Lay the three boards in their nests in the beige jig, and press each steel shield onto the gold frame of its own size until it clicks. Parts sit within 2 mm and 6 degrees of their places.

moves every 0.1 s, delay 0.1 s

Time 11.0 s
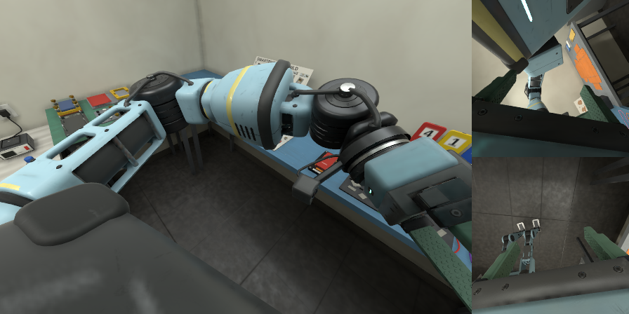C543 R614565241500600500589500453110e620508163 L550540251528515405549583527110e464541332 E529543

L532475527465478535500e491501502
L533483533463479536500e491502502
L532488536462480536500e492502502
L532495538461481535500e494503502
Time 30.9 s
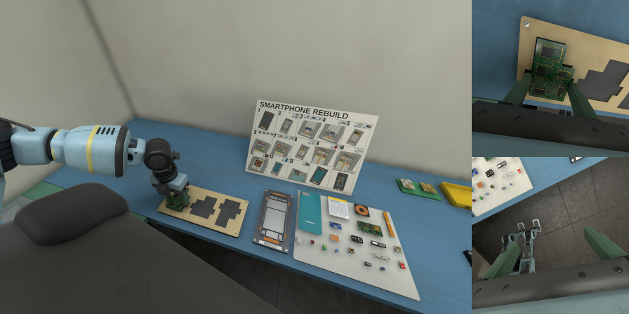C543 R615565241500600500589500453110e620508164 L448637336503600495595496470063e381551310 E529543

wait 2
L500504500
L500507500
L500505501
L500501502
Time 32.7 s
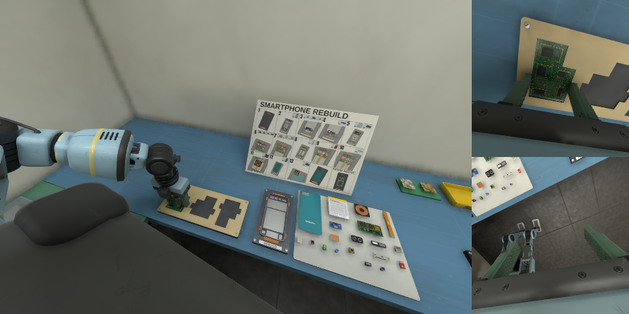C543 R615565241500600500589500453110e620508164 L447640336500600500595500470064e382552311 E529543

L500499500
L500496500
L500490500
L500482500
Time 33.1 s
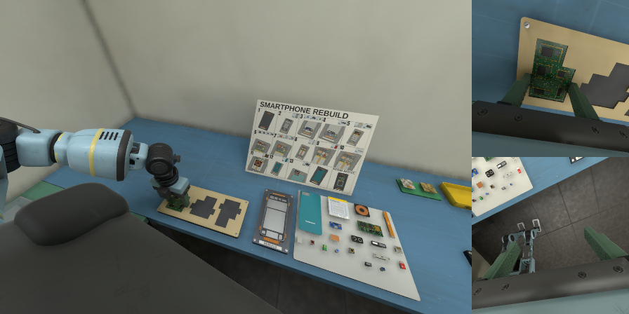C543 R615565241500600500589500453110e620508163 L447640336500600499595500470065e382552311 E529543

L500476500
L500476499
L500481500
L500491500
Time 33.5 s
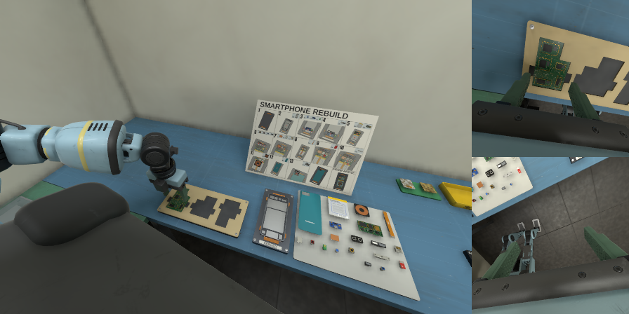C543 R615565241500600500589500453110e620508164 L447630336500600500595500470066e380550309 E529543

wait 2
L500500500
B501498497
B503495494
B505491491
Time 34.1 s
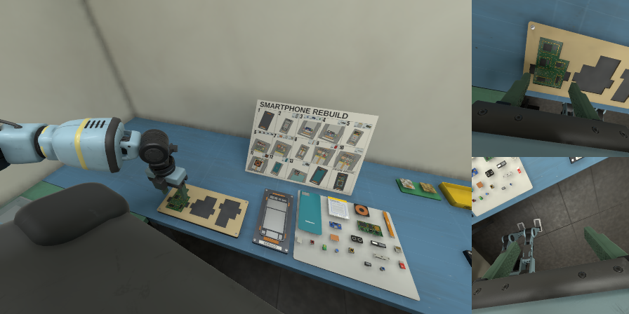C543 R615565241500600500589500453110e620508164 L447629336500600500595500470066e380550308 E529543

B506489489
B507486486
B509483483
B510481480
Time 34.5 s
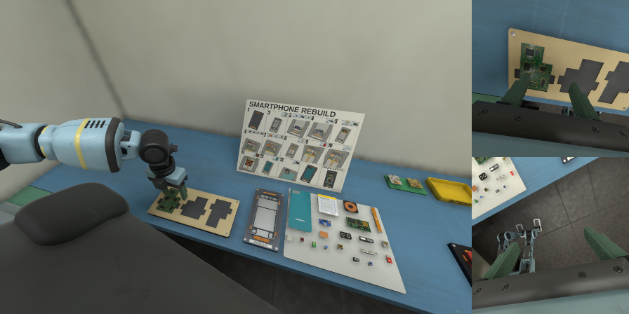C543 R615565241500600500589500453110e620508164 L447629336500600500595500470066e380550308 E529543

B511479477
B512476475
B513474473
B515472471
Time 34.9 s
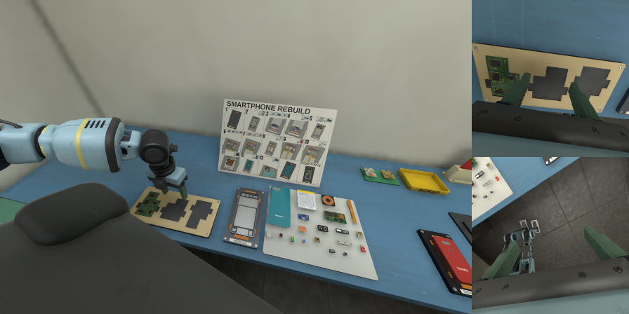C543 R615565241500600500589500453110e620508164 L447629336500600499595500470066e380550308 E529543

B516470469
B516468467
B517466464
B518464463
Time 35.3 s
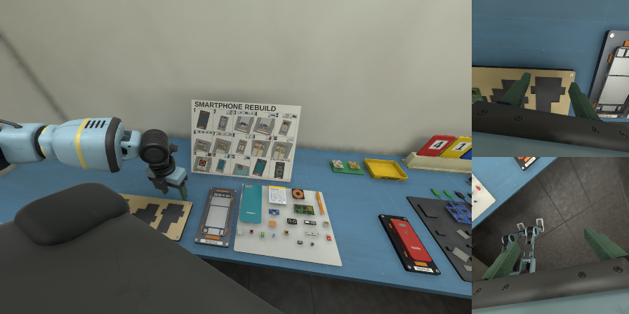C543 R615565241500600500589500453110e620508163 L447629336500600499595500470066e380550308 E529543

B519463462
B519462461
B519461459
B519460459
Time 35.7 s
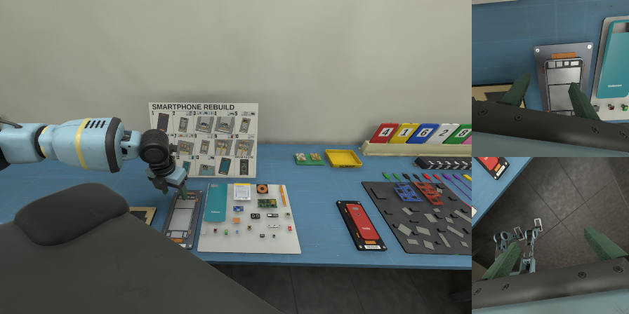C543 R615565241500600500589500453110e620508163 L447629336500600499595500470066e380550308 E529543

B520460459
B520460458
B520459457
B521459458
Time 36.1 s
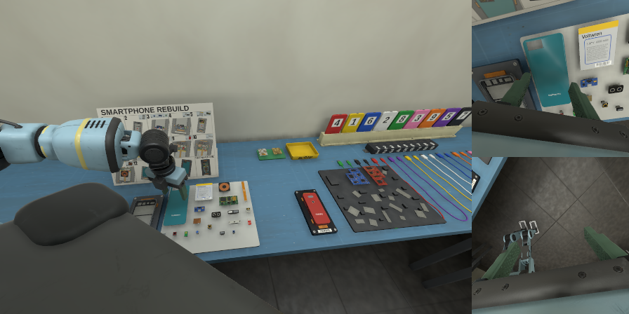C543 R615565241500600500589500453110e620508164 L447629336500600499595500470066e380550308 E529543

B521459458
B520460459
B519461459
B519462460
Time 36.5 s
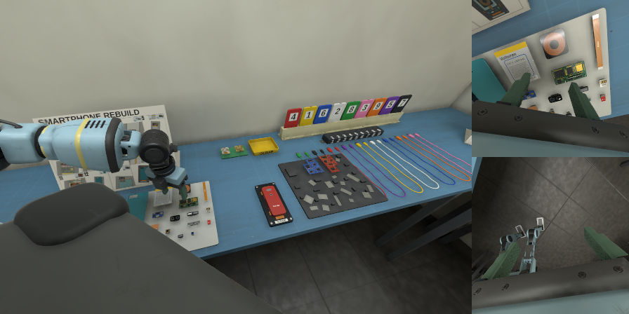C543 R615565241500600500589500453110e620508163 L447629336500600499595500470066e379550308 E529543

B519463461
B518464463
B518465464
B517466465
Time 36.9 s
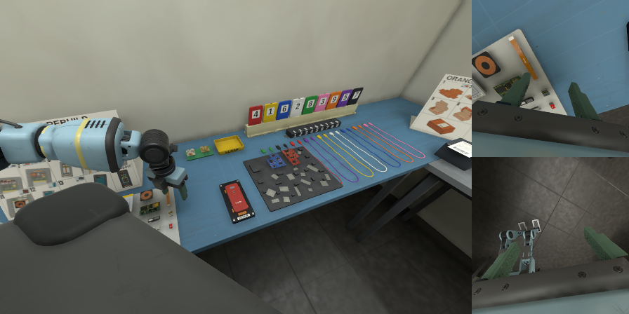C543 R615565241500600500589500453110e620508163 L447629336500600499595500470066e380550308 E529543

B516468467
B515471469
B514473472
B513475474
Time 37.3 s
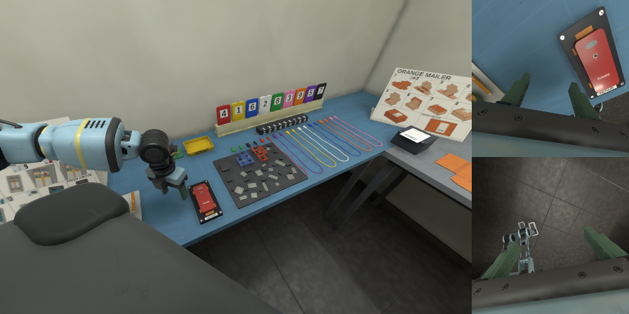C543 R614565241500600501589500453110e620508164 L447629336500600499595500470066e379550308 E529543

B512477476
B511479478
B509482481
B508485484
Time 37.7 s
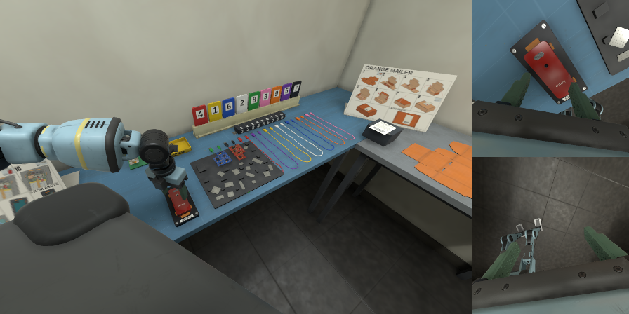C543 R615565241500600500589500453110e620508164 L447629336500600499595500470066e379550308 E529543

B507488487
B505490490
B504493493
B502496496
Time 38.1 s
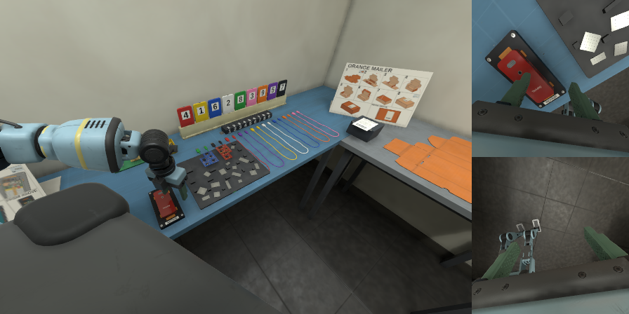C543 R615565241500600500589500453110e620508164 L447629336500600499595500470066e379550308 E529543

hold
hold
hold
hold
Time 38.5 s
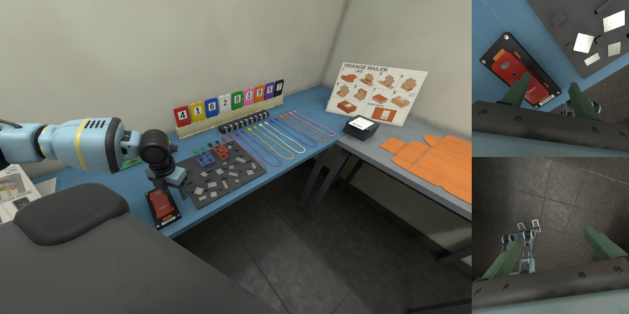C543 R615565241500600500589500453110e620508164 L447629336500600500595500470066e380550308 E529543

hold
L504501510500492500514
L507502521500484500500
L511503533500482500500
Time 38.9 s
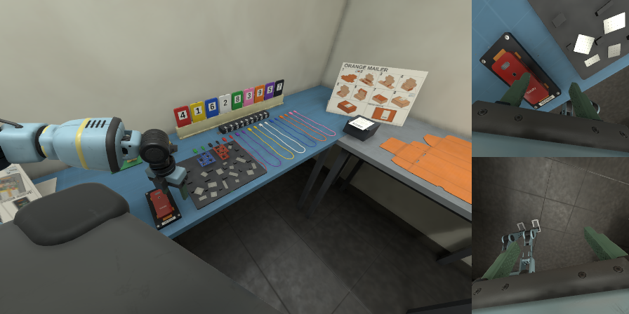C543 R615565241500600500589500453110e620508164 L448629338500600500597500474074e380550309 E529543

L515503542500482500500
L517503547500481500500
L517504549500481500500e534499525
L517504549500481500500
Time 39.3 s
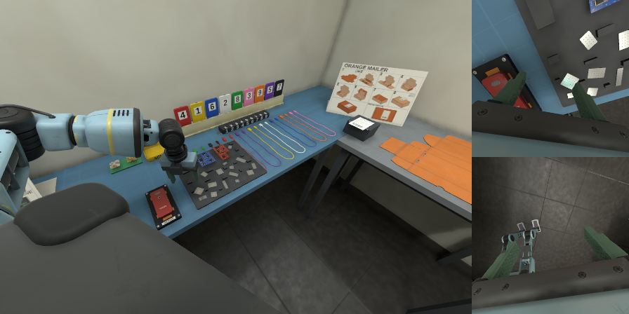C543 R615565241500600500589500453110e620508164 L453630355500600499600500502080e391550318 E529543

L517504549500482500500
L517505548500482500500
L516506547500481500500
L513508540500481501500
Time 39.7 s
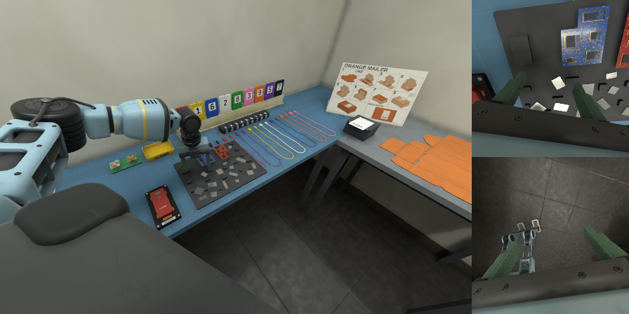C543 R615565241500600500589500453110e620508164 L461632376500600498596501529080e407552328 E529543

L510510531501482501500
L507509520501486500500
L503506511501491500500
L501503504e506499501
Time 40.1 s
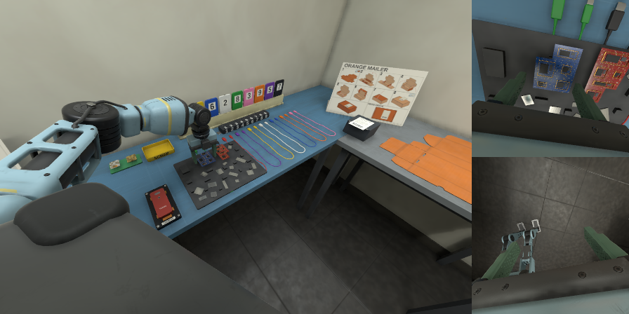C543 R615565241500600500589500453110e620508164 L465636390499600498585501553080e421556333 E529543

L500501501e502497501
L500500500500500500500
hold
hold
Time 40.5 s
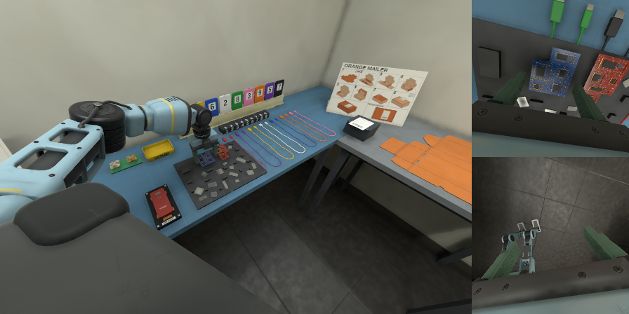C543 R615565241500600500589500453110e620508164 L466637391499600499583501556080e423556333 E529543

hold
hold
L499503501
L499506502501500500500
L500506501
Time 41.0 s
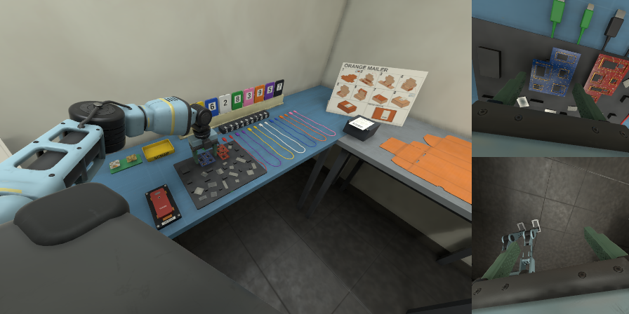C543 R615565241500600500589500453110e620508164 L466637391499600499583501556080e423556333 E529543

L500505500
hold
hold
hold
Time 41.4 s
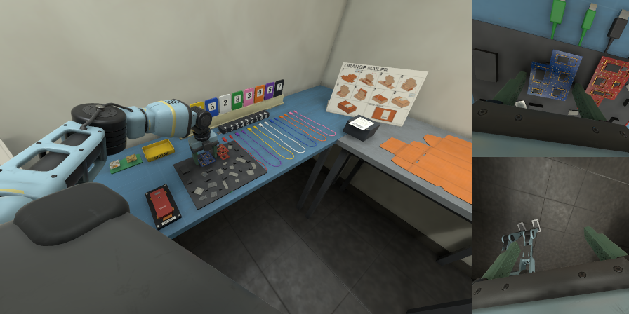C543 R615565241500600500589500453110e620508164 L465639392499600500583501556080e423557333 E529543

hold
hold
L500500500500500500486
hold
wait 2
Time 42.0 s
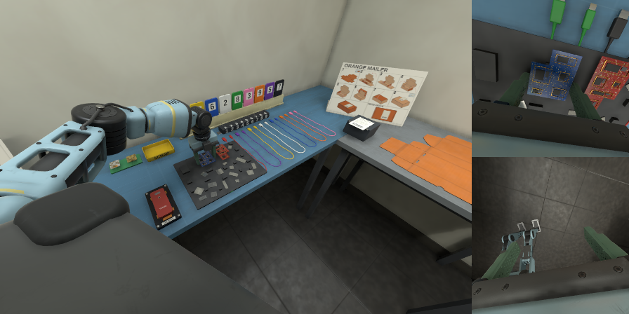C543 R615565241500600500589500453110e620508164 L465639392499600500583501556069e423557333 E529543

L500496500
L500490500500500500496
L494484494500503500500
L484481484500508500500
L473484473500512500500
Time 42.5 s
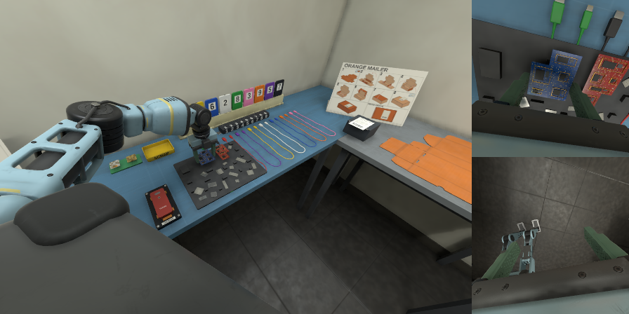C543 R615565241500600500589500453110e620508164 L465635391499600500584501554069e421555333 E529543

L465491464500514499500e449488481
L462497460499514500500
L461498459499514500500
L461499459499514500500
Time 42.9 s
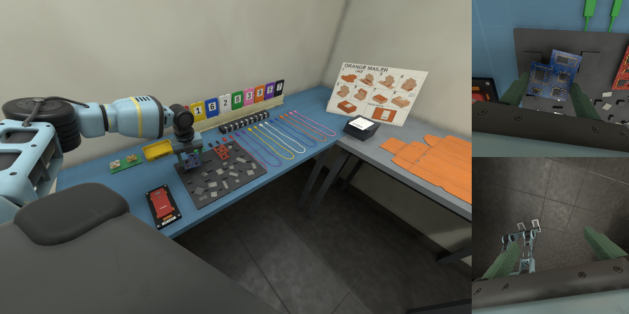C543 R615565241500600500589500453110e620508164 L451631376500600500593500537069e400551325 E529543

L461498459500513500500
L460498458500513500500
L461498459499514500500
L461499459499514500500
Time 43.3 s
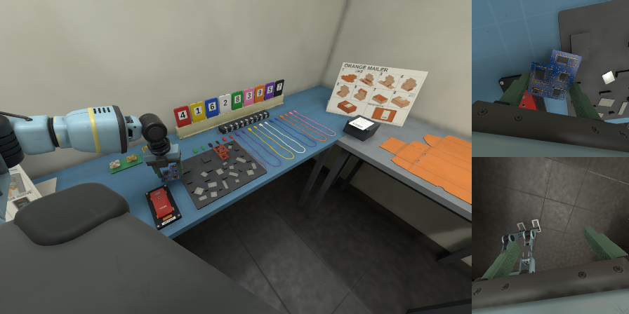C543 R615565241500600500589500453110e620508164 L434630358500600500598500518069e380550309 E529543

L461499460500513501500
L462498460500513501500e471501451
L463498461499513500500e475504450
L468499466499514500500
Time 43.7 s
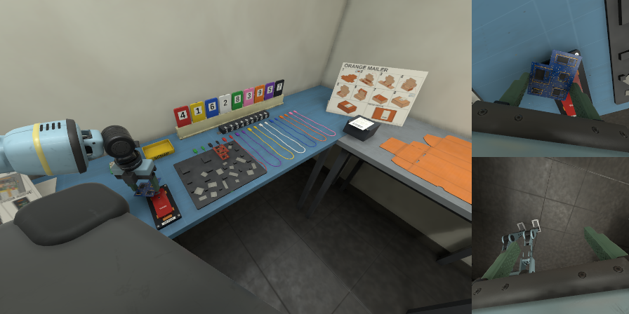C543 R614565241500600500589500453110e620508163 L418629340500600500600500497069e366550288 E529543

L476499476500514500500
L485501485499510501500
L494499494
L499500499500501500500
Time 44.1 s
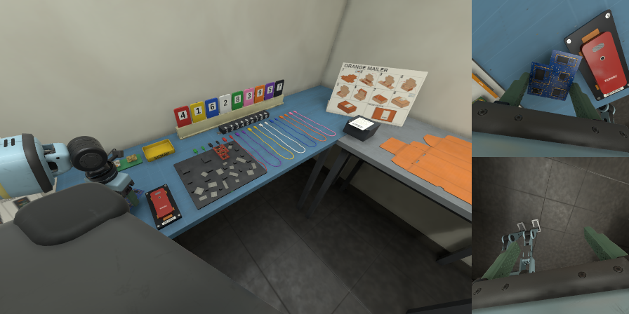C543 R615565241500600500589500453110e620508164 L407629329500600500598500478069e360551273 E529543

hold
L500500500
B500501501
B499504505
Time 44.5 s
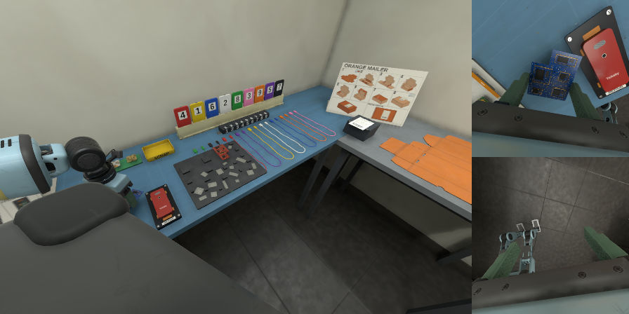C543 R615565241500600500589500453110e620508164 L407629329500600500597500477069e360550272 E529543

B497507510
B496511515
B495515519
B494518524
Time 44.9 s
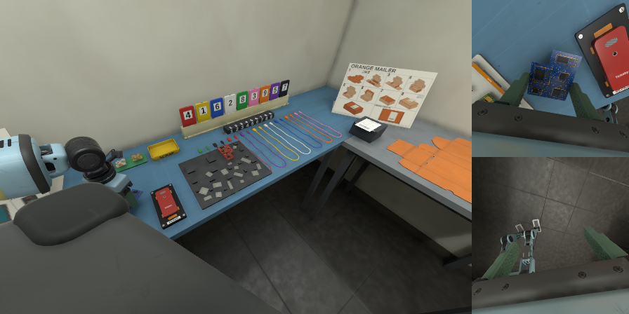C543 R615565241500600500589500454110e620508164 L407629329500600500597500478069e360550272 E529543

B493521529
B491524534
B490527537
B489530540
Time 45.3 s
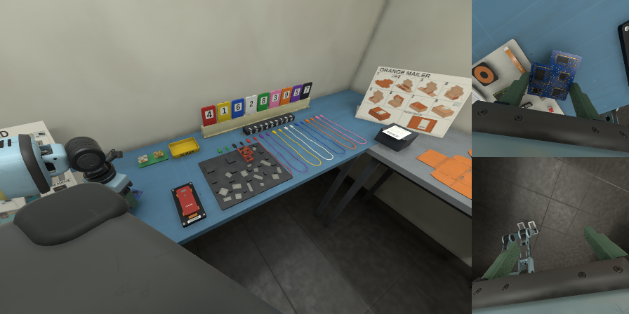C543 R614565241500600500589500454110e620508164 L407629329500600500597500478069e360550272 E529543

B488532544
B488533547
B487535549
B486537550
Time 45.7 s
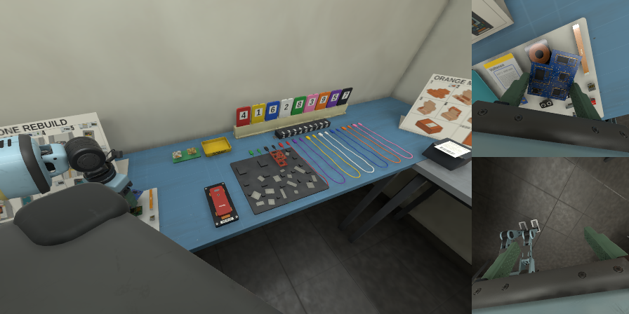C543 R615565241500600500589500453110e620508164 L407629329500600500597500478069e360550272 E529543

B486538552
B486538553
B486538553
B485538552
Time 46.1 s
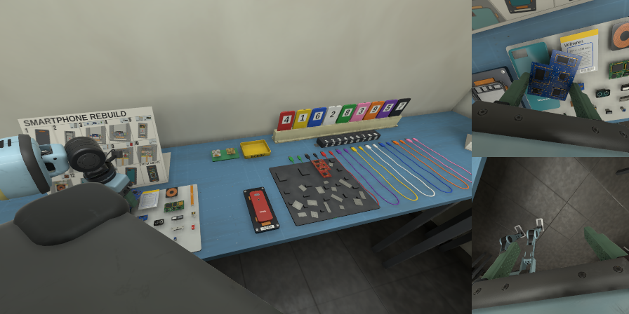C543 R615565241500600500589500453110e620508164 L407629329500600500597500478069e360550272 E529543

B486537552
B486537551
B487536549
B487534547
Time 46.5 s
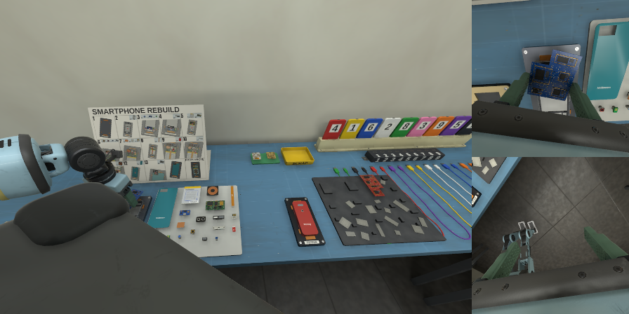C543 R615565241500600500589500453110e620508164 L407629329500600500597500478069e360550272 E529543

B488532545
B489530541
B490527537
B491524534
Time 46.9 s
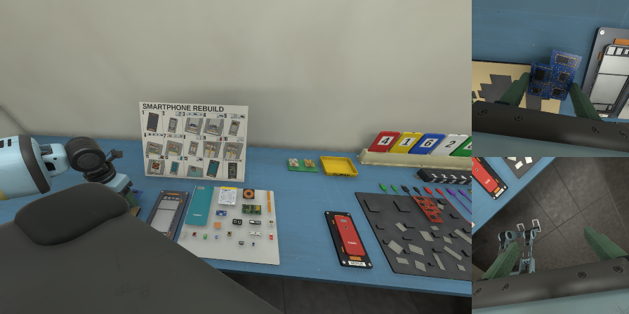C543 R615565241500600500588500453110e620508164 L407629329500600500597500478069e360550272 E529543

B493522530
B494519526
B495515521
B496511516
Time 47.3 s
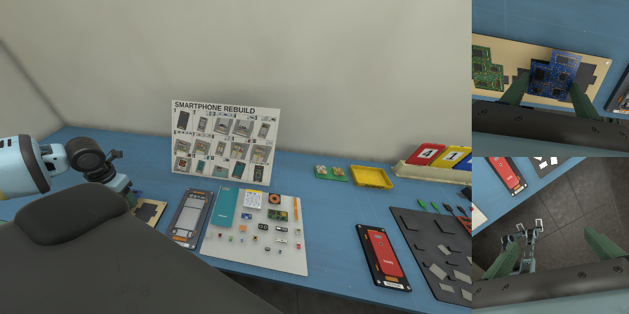C543 R615565241500600500589500453110e620508164 L407629329500600500597500478069e360550272 E529543

B497508511
hold
hold
hold
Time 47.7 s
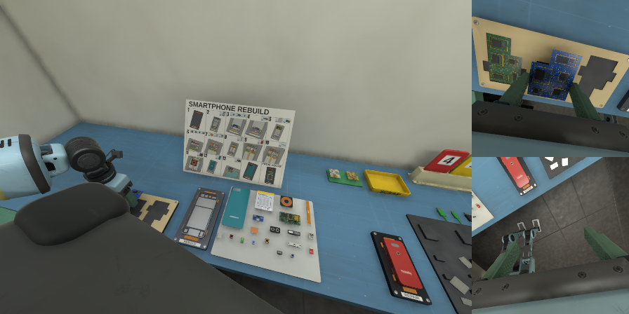C543 R615565241500600500588500453110e620508164 L407629329500600500597500477069e361550272 E529543

hold
hold
hold
L499506498499500501500
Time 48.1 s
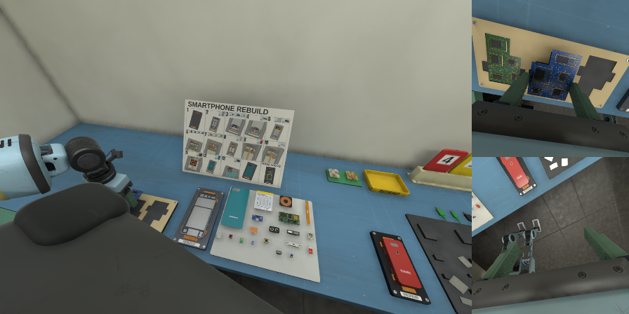C543 R615565241500600500589500453110e620508164 L407629329500600500597500478069e360550272 E529543

L499513495499500502500
L499517494499499503500
L500516494
L500513495499500502500
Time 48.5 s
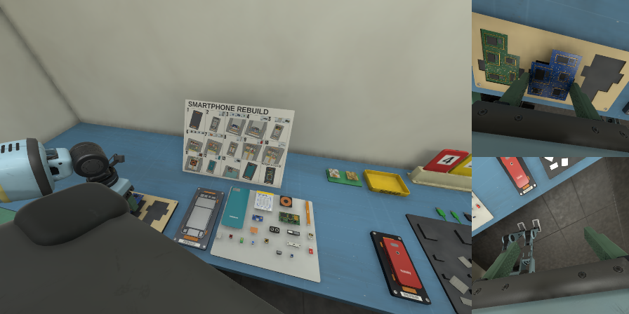C543 R615565241500600500589500453110e620508164 L406633327497600498598502478069e361550274 E529543

L499508497
hold
hold
hold
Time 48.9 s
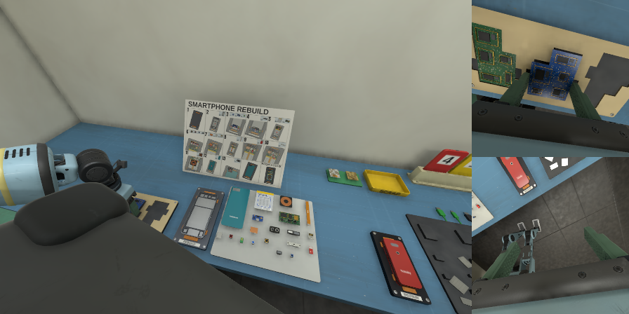C543 R615565241500600500589500453110e620508164 L406637326495600497597504478069e361550276 E529543

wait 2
L500504499
L500507499
L500505501
L501502503
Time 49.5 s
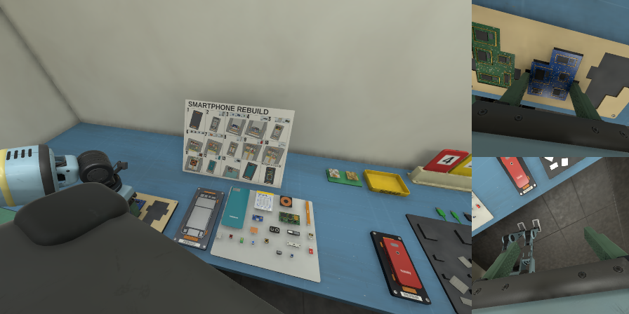C543 R615565241500600500589500453110e620508164 L406639325495600497597504478069e361550276 E529543

L501501503502499499500
L501501501503499499500
L501500500
L502500499
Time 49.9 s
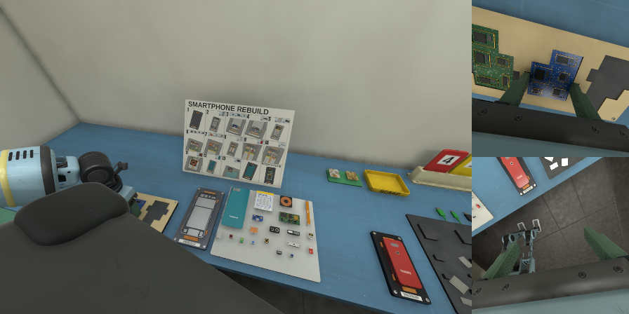C543 R615565241500600500589500453110e620508164 L406639326496600499598504479069e361550276 E529543

L502501499500500498500
L501502499500500496500
L500502499
L500502500499500499500
